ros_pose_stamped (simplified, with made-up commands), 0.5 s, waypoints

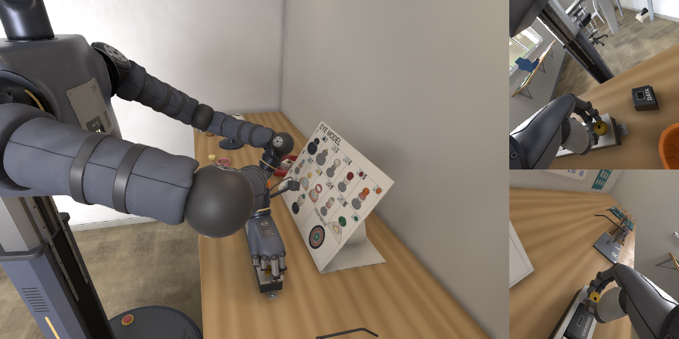R 487 -106 60, 2 1 -100, 24 -97 -1, 12, tips 21 35 123, 23 58 124, 5 65 125, -10 43 56, -22 42 51. L 442 165 60, -1 -2 -100, 93 38 -2, 8, tips 7 -34 122, 25 -62 125, 5 -53 122, -10 -43 56, -22 -41 51. Base. Camera 415 -594 610, 5 87 -49, 100 -6 -1
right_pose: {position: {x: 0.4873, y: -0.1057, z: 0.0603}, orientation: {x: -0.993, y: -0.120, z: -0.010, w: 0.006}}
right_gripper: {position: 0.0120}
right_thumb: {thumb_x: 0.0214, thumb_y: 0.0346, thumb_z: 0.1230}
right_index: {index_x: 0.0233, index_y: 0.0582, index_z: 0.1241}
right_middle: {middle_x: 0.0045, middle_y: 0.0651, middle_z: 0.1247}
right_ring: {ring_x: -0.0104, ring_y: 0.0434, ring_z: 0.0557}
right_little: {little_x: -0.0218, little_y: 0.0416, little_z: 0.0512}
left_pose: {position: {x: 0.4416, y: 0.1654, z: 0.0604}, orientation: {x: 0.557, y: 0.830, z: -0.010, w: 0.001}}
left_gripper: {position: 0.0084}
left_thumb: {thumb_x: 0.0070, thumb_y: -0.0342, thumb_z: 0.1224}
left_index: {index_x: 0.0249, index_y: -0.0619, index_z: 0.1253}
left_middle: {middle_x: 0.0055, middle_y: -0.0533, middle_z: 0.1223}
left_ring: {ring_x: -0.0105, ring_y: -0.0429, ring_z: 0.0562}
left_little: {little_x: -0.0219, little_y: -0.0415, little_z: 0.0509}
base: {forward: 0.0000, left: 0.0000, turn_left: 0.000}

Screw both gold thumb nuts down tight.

right_pose: {position: {x: 0.4832, y: -0.1074, z: 0.0603}, orientation: {x: -0.985, y: -0.173, z: 0.000, w: -0.002}}
right_gripper: {position: 0.0139}
right_thumb: {thumb_x: 0.0210, thumb_y: 0.0329, thumb_z: 0.1234}
right_index: {index_x: 0.0234, index_y: 0.0599, index_z: 0.1242}
right_middle: {middle_x: 0.0047, middle_y: 0.0670, middle_z: 0.1247}
right_ring: {ring_x: -0.0107, ring_y: 0.0437, ring_z: 0.0554}
right_little: {little_x: -0.0213, little_y: 0.0415, little_z: 0.0512}
left_pose: {position: {x: 0.4422, y: 0.1754, z: 0.0604}, orientation: {x: 0.508, y: 0.862, z: 0.000, w: 0.000}}
left_gripper: {position: 0.0101}
left_thumb: {thumb_x: 0.0070, thumb_y: -0.0322, thumb_z: 0.1230}
left_index: {index_x: 0.0252, index_y: -0.0632, index_z: 0.1255}
left_middle: {middle_x: 0.0054, middle_y: -0.0547, middle_z: 0.1230}
left_ring: {ring_x: -0.0107, ring_y: -0.0432, ring_z: 0.0561}
left_little: {little_x: -0.0214, little_y: -0.0415, little_z: 0.0508}
